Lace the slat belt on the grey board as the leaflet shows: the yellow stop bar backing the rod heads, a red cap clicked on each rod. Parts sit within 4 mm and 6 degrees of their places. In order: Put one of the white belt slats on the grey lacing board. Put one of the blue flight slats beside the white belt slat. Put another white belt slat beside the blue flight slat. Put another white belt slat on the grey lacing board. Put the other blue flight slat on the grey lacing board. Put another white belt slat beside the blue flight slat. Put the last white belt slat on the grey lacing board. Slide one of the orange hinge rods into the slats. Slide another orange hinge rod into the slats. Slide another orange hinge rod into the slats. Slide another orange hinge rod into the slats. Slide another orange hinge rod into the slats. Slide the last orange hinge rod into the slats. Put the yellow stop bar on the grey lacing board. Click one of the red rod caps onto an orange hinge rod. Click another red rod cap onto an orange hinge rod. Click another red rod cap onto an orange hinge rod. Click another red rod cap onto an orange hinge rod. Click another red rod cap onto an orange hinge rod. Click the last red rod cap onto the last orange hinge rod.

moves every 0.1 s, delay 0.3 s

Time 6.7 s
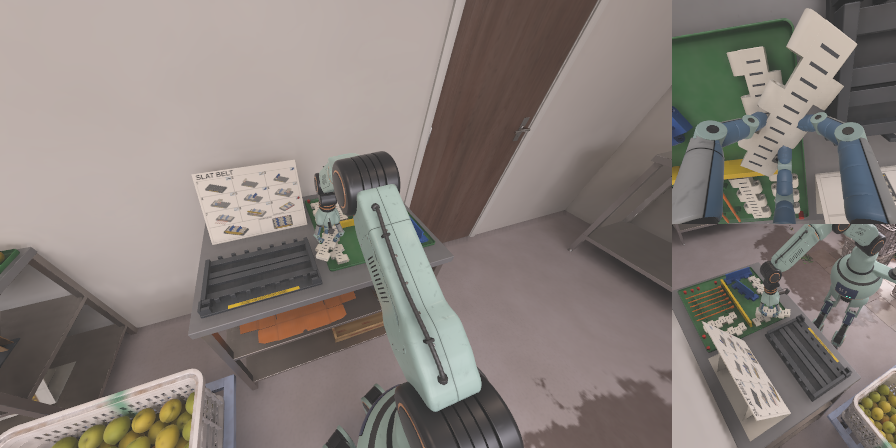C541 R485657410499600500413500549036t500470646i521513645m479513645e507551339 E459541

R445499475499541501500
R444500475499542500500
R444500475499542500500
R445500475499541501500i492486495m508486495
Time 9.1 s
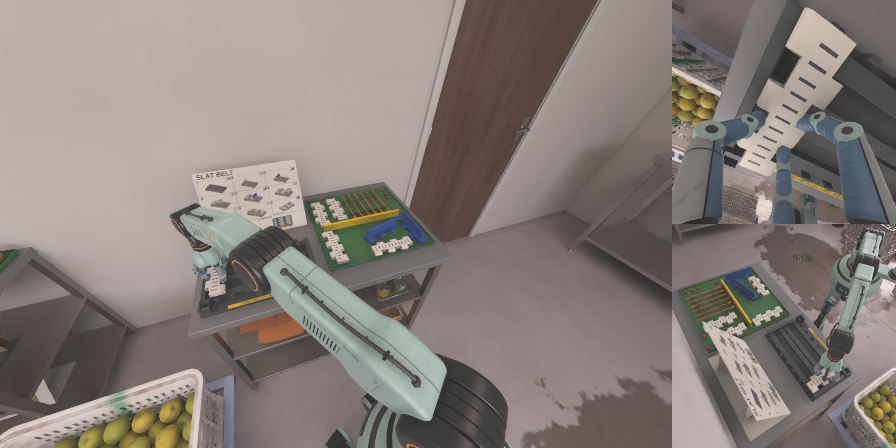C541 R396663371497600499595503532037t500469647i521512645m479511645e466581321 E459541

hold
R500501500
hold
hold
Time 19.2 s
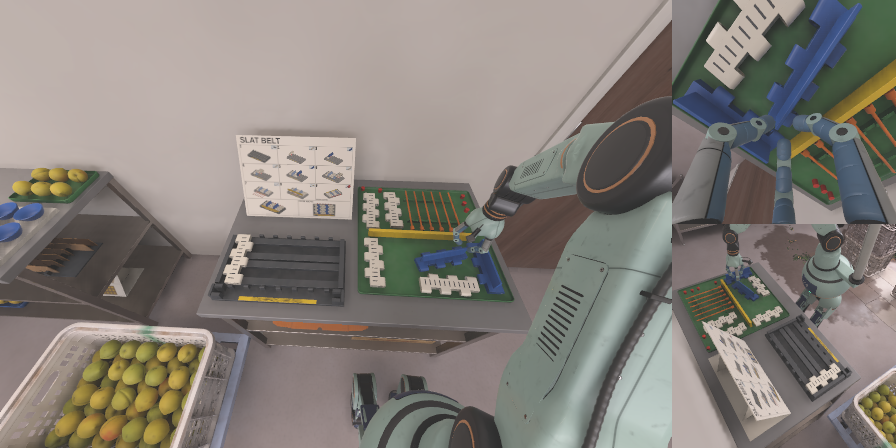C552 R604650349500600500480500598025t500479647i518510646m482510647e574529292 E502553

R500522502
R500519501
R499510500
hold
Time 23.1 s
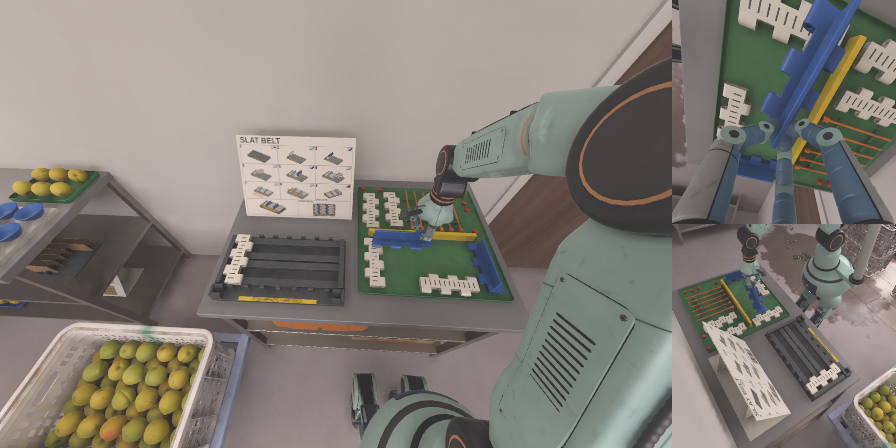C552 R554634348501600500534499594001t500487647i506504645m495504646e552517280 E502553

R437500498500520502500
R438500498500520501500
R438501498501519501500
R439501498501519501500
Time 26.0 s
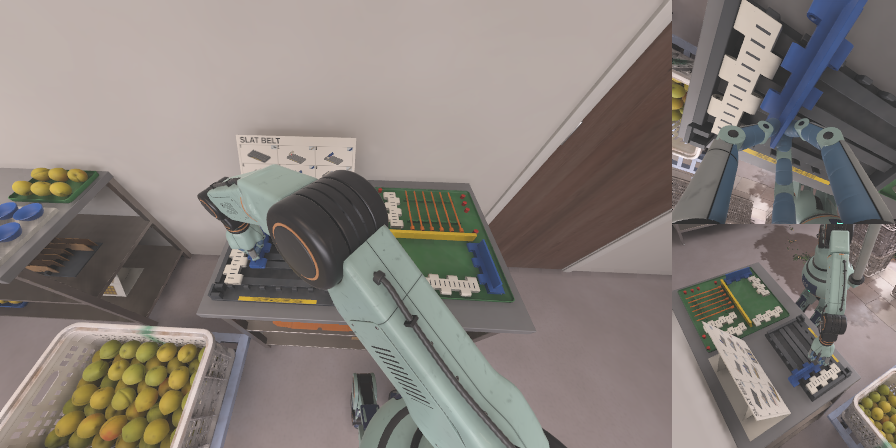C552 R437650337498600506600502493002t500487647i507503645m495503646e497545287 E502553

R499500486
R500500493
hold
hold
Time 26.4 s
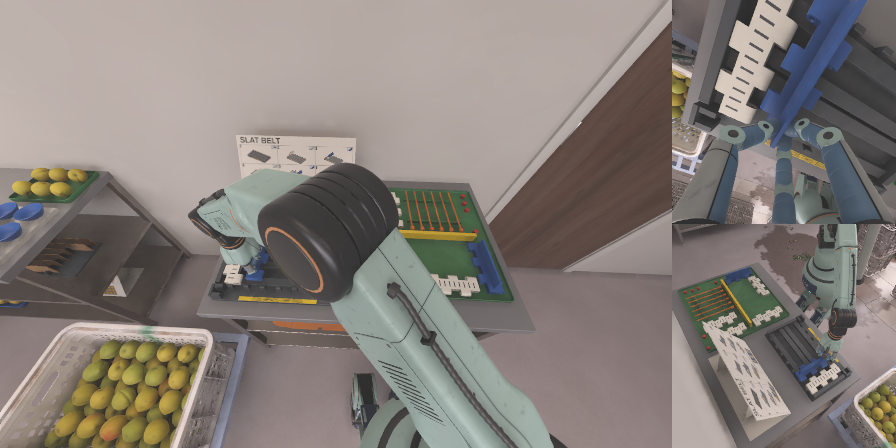C552 R436650329498600507600502493002t500487647i507503645m495503646e497541283 E502553

R500500500
hold
R500500500501500500500
R499501499504500500500
R499502499507500499500
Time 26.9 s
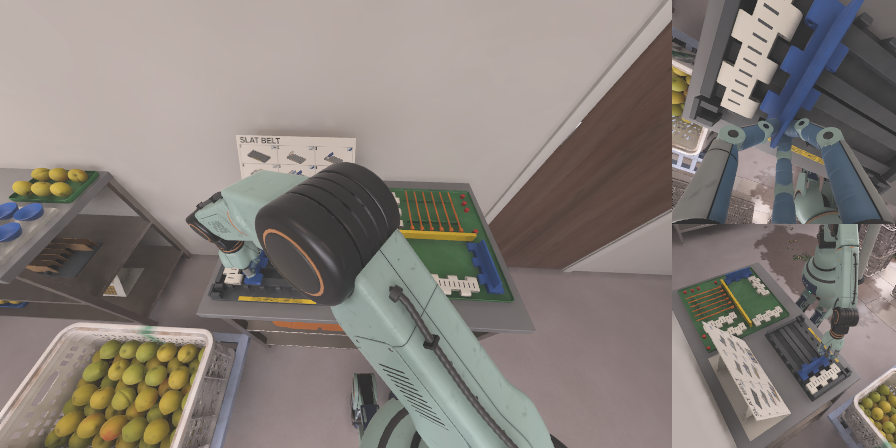C552 R436650328498600506600502493002t500487647i507503645m495503646e497541283 E502553

R500504499507500499500
R499506499
R496506500502500500500t499521487i493486492m509486491
R493505501
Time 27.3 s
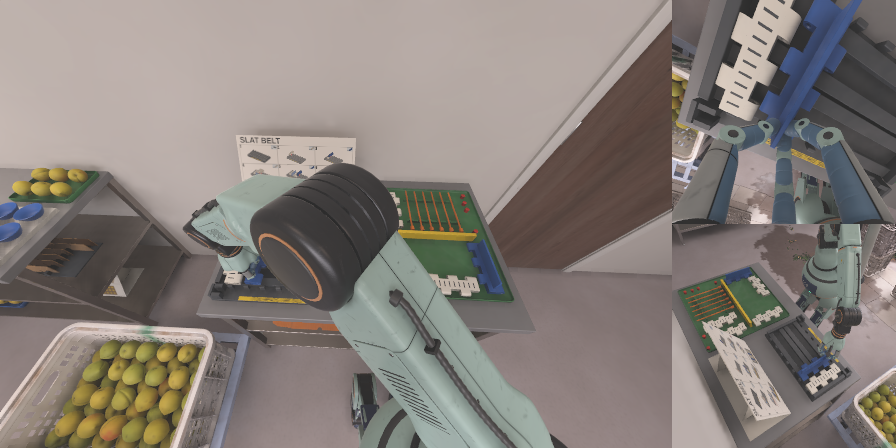C552 R436651328499599514600502494002t500487647i507503645m495503646e497540282 E502553

R491505500
R490505500
R493501500
R498500500
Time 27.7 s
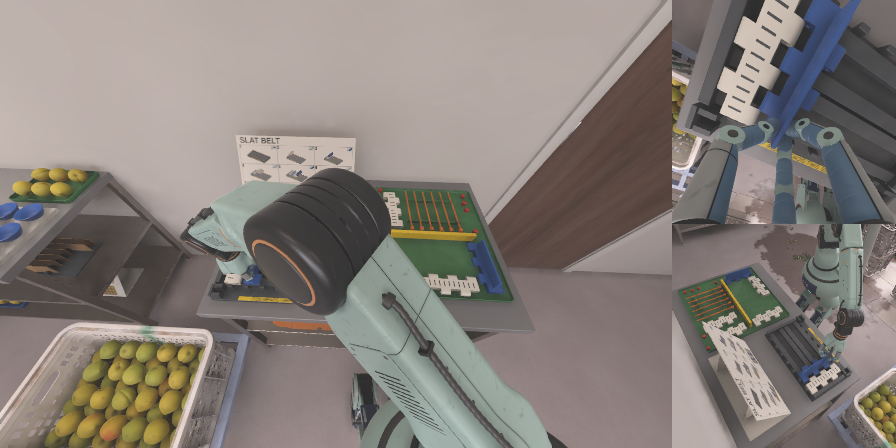C552 R433654328499599515600502494002t500487646i507503645m495503646e494542282 E502553

hold
hold
Rt500511494i496494496m505494496
R500499500t500499500i499500500m501500500
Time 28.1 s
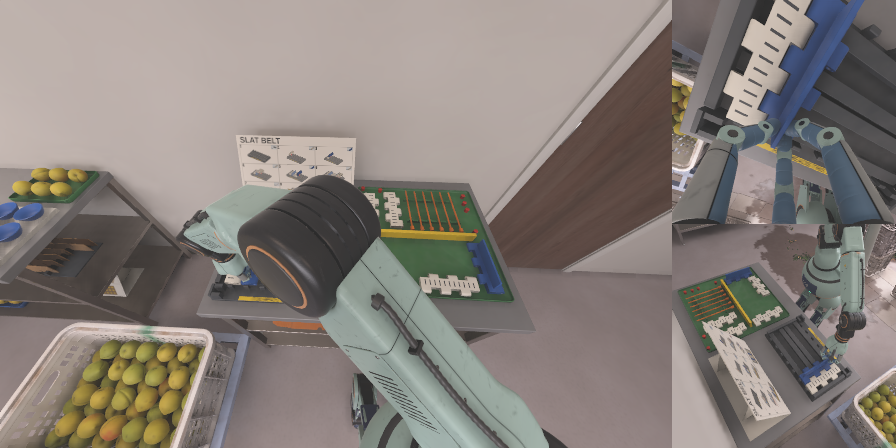C552 R432654328499599516600502494002t500487646i507503645m495503646e493543282 E502553

Rt500498500i502501500m498501500
R500498500t500496500i504502500m496502500
R500493500t500493499i508504500m490505499
R500488500t500493499i508505501m490505500
R500486500t500498500
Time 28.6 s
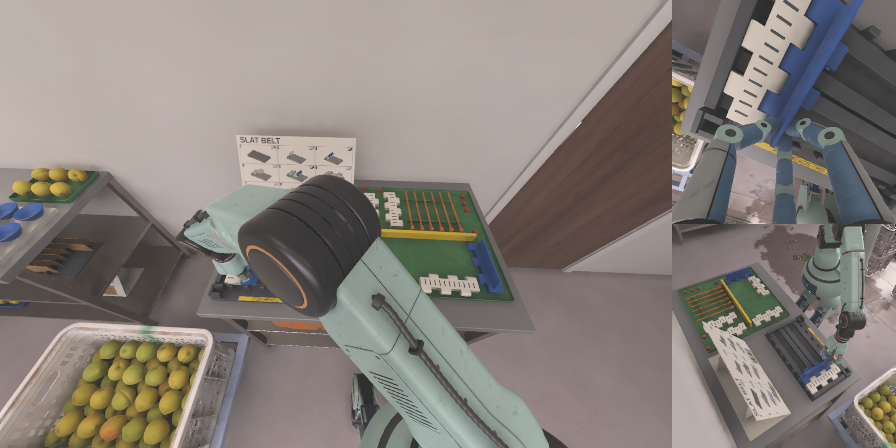C552 R432653328499599516600502494007t500484647i509505645m493505646e493543281 E502553

R500487500m496502501
R500492500
hold
Ri501500500
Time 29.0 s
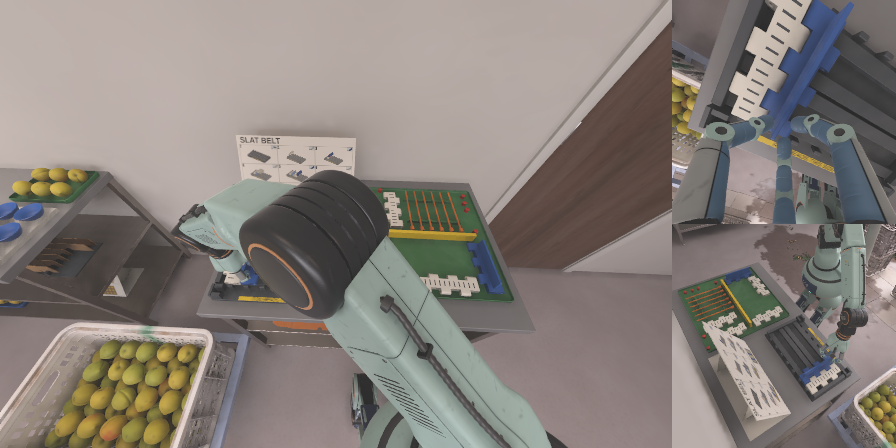C552 R432648328499599516600502494023t500479646i516509646m484510646e495540280 E502553

hold
R501499501t500494500i506503500m494503500
R508497505t500482500i516509500m484509500
R518495510
R533496518499500500500
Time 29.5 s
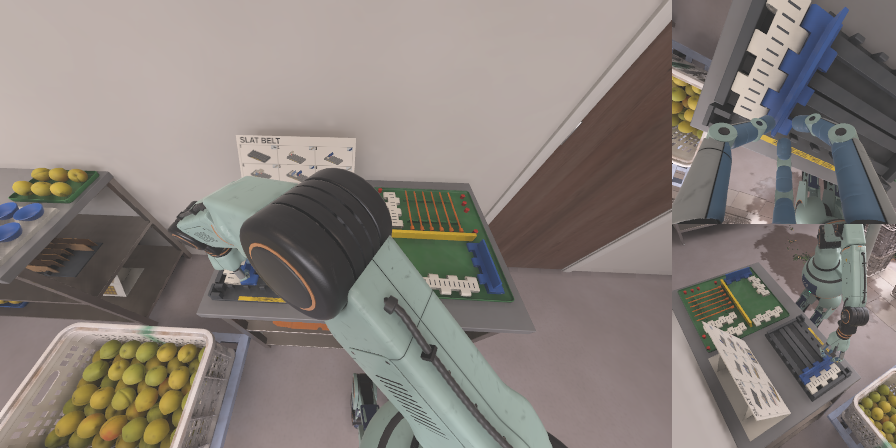C552 R432647329499599516600502494030t500476647i520511646m481511646e495540280 E502553

R545499525498500500500
R551500529498500499500
R553500529498500499500
R553500529498500500500
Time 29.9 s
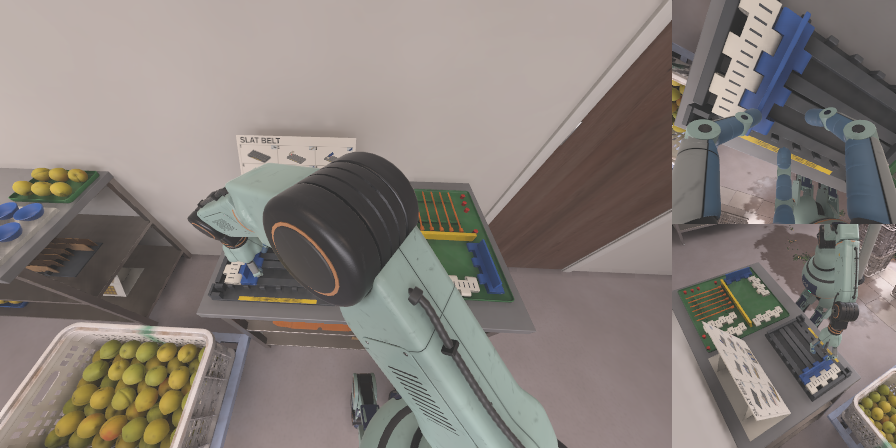C552 R445646336499599514600502494059t500462647i532518646m468519646e503536283 E502553

R553499530498500500500
R553500529498500499500
R553500529498500499500
R554500530498500499500
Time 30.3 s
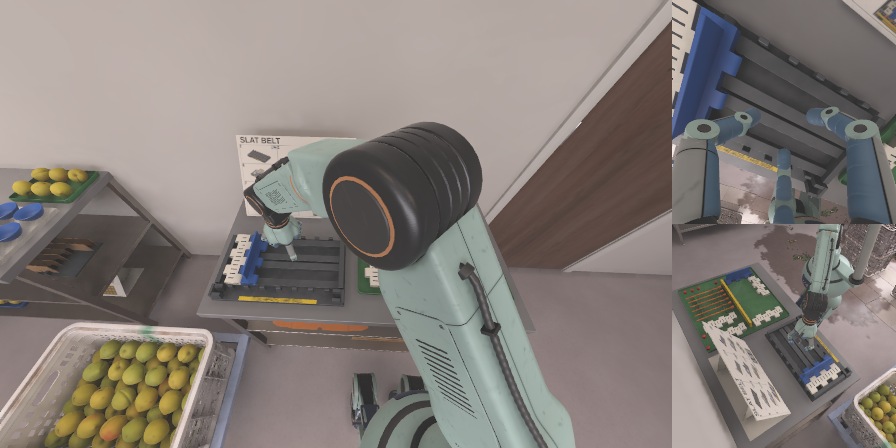C552 R471646350499599511600502494060t500462647i533519646m467519646e515533289 E502553

R553500530
R553500529499500500500
R552500529498500500500
R553500530498500499500
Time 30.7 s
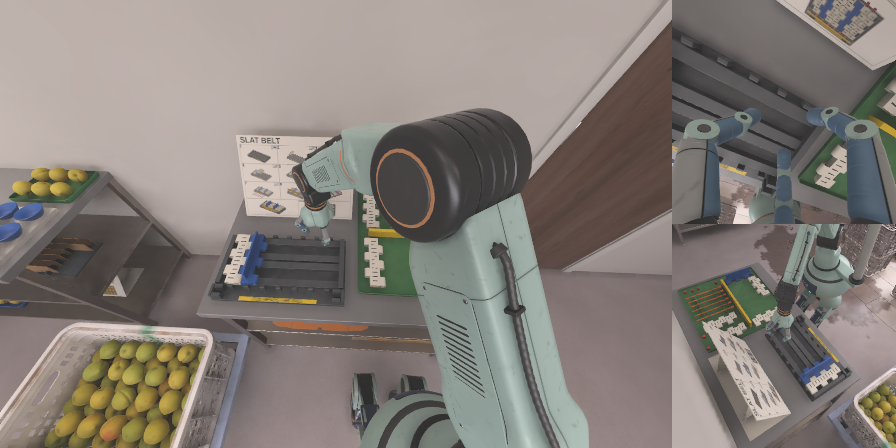C552 R494646363499600508600501494060t500462647i533519646m467519646e526533294 E502553

R552501530498500499500
R553500530
R554500529499500500500
R553500529499499500500
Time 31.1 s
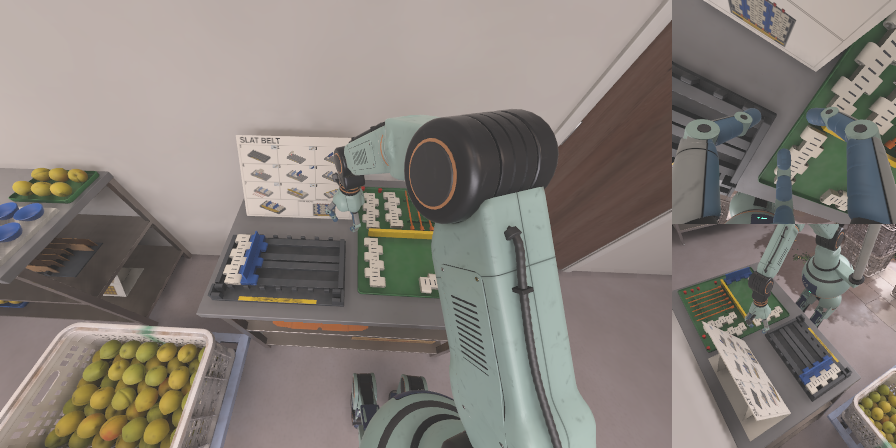C552 R515646374500600505600501494060t500462647i533519646m467519646e535536301 E502553

R553501529498499499500
R552501529498500499500
R551504528
R542514523499500499500
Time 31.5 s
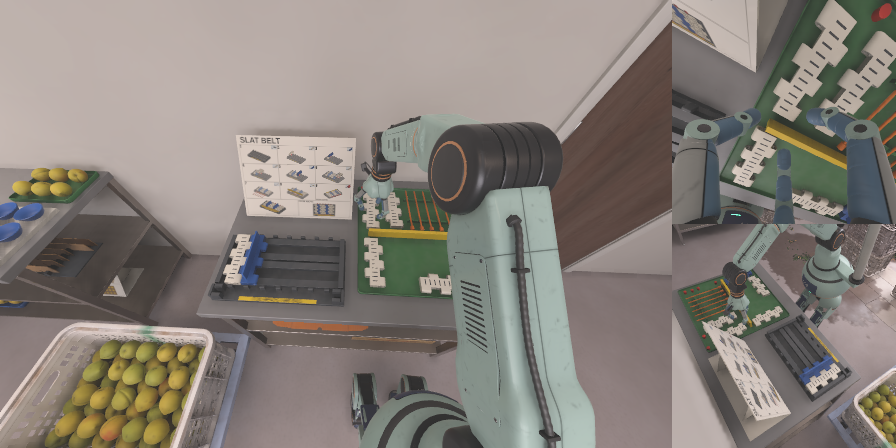C552 R538646387499600502600501495060t500462647i533519646m467519646e545544308 E502553

R531524517
R517527510
R506524504
R501515501
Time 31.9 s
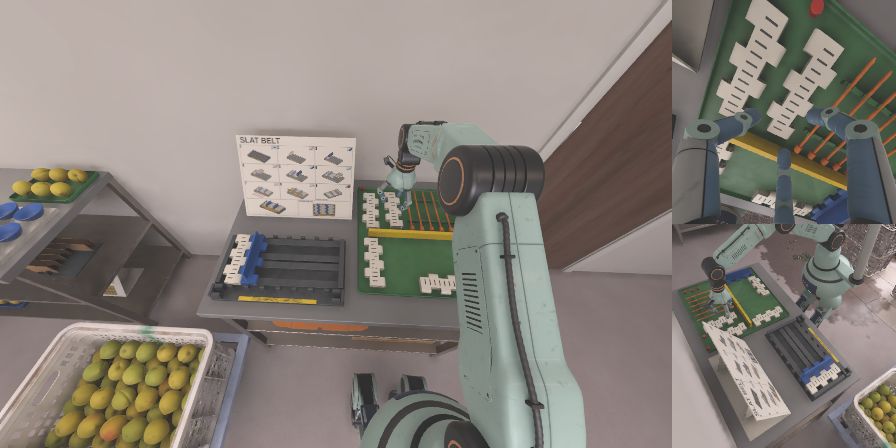C552 R556651397500600500600500495060t500462647i533519646m467519646e554557316 E502553

R500507500
hold
hold
hold
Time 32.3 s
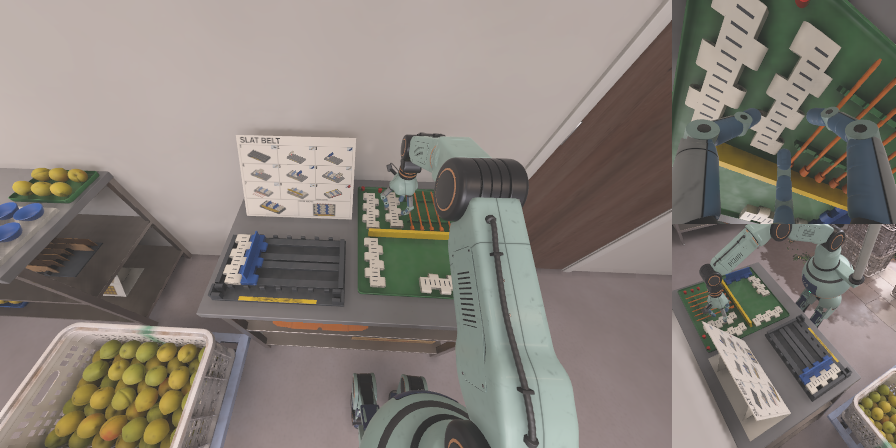C552 R558658398500600500600500495060t500462647i533519646m467519646e555562318 E502553

hold
R501510501
R502519502500501500500
R502521502
R500517501
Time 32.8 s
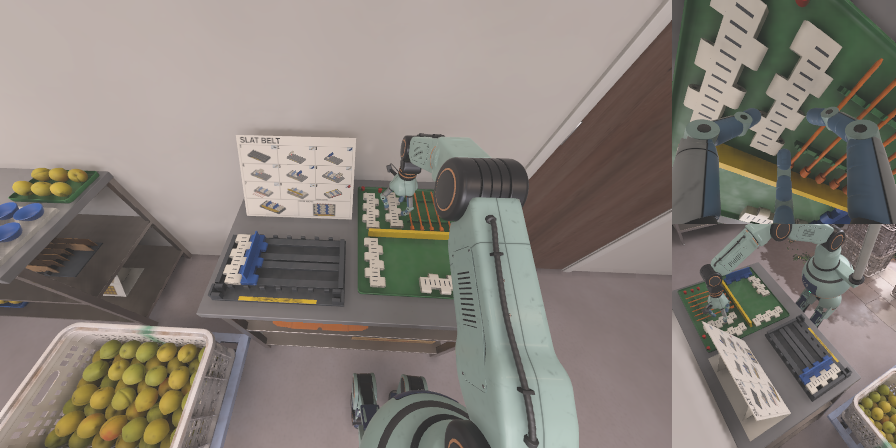C552 R559661398500600500600500494060t500462647i533519646m467519646e555563319 E502553

R500510500
hold
hold
hold
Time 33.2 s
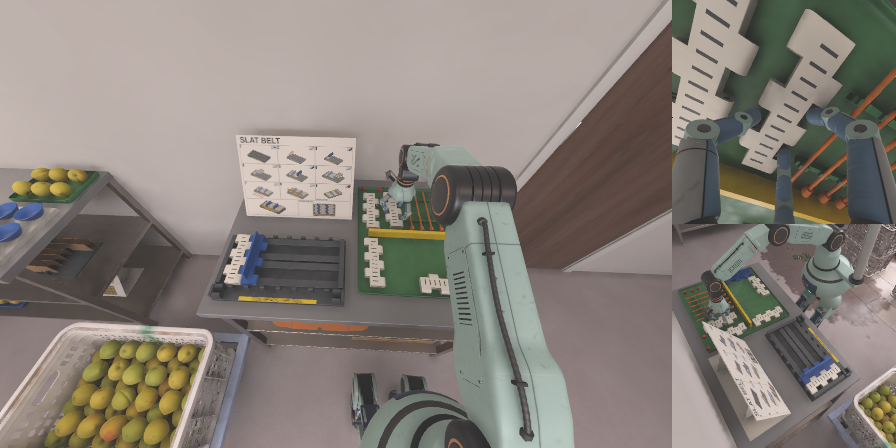C552 R559667398500600500600500494060t500462647i533519646m467519646e555567320 E502553

Rt500512500i490494500m510494500
hold
Rt500512500i490494500m510494500
Rt500502499i498499499m502498499
Rt500508496i492494496m508494496
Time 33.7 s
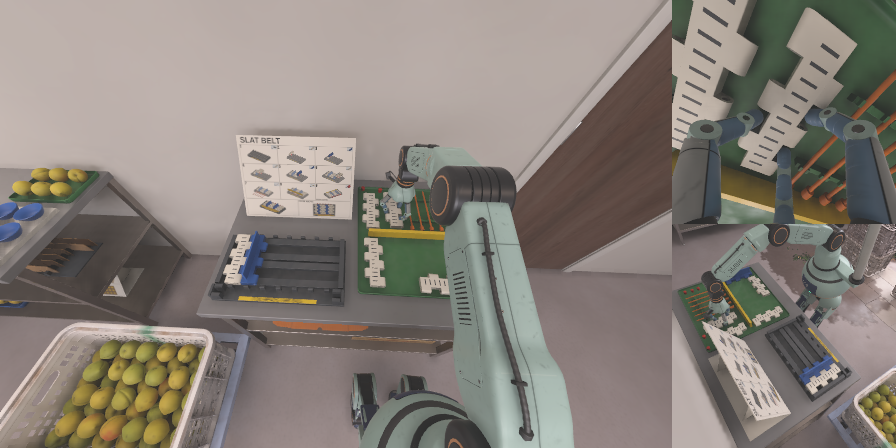C552 R559667398500600500600500494045t500470647i527515647m474516647e555567320 E502553

Rt500514493i485489491m515489491
Rt500516493i484489492m516489492
Rt500519493i486488493m514488493
Rm513488494
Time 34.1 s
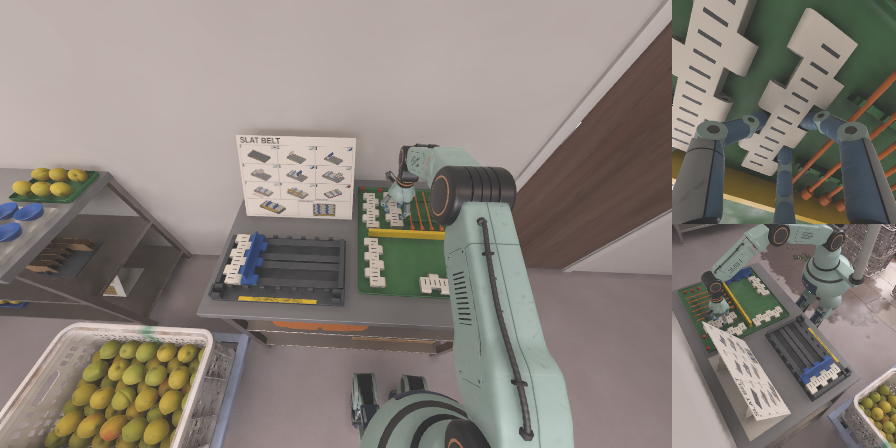C552 R559667398500600500600500494038t500471646i522514645m479514645e555567320 E502553

Rm512488494
Rt500517494i488488494
R500493500
R499482500i488487494m511487494
R494470494
R485462484
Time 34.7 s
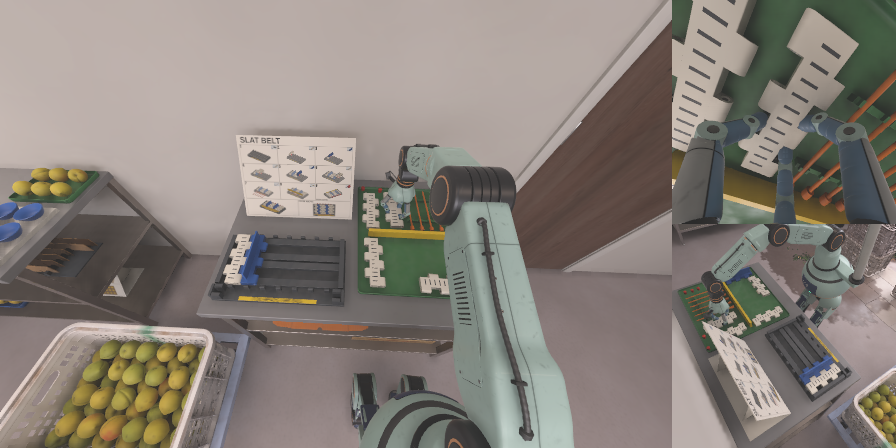C552 R559667398500600500600500494036t500471646i521514645m480514645e555567320 E502553

R475468472t500518493i489486493m511487494
R465483463499500501500
R460495458499500501500
R459499457
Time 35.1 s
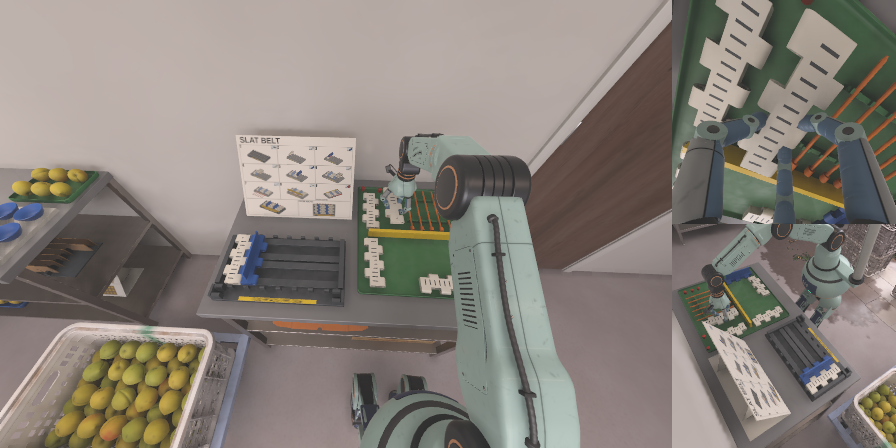C552 R554654394500600501600500494036t500470647i521513645m479513645e552552313 E502553

R458500458t500519493i490486494m509486494
R456499460
R454499462
R452500464500500501500
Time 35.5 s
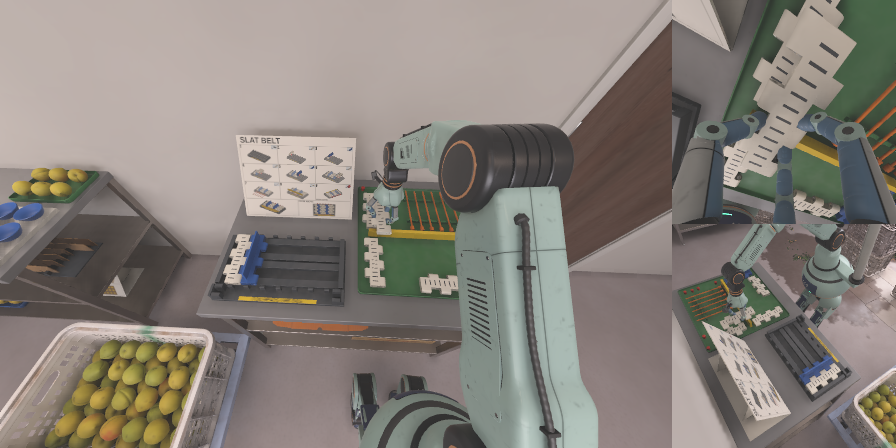C552 R537652375500600501600500494036t500470647i521513645m480513645e544538304 E502553

R450500467
R449499470499500501500i491486494m508487494
R446500472
R444500476500499501500
